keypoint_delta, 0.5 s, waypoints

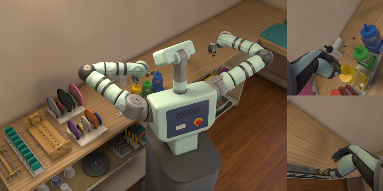R 453 1158 1659, 0 100 1, -23 -1 97, 30, tips 13 18 104, 20 61 105, 6 61 105. L -44 1179 1394, -1 100 1, 39 2 -92, 3, tips 13 -31 104, 20 -45 105, 5 -49 103. Base. Camera 1361, 0 68 73, 100 0 0

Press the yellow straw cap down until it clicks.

R498501503500499503502499494t500500500i500500500m500501500 L497486504505500485495500508t500509500i500489501m500491501
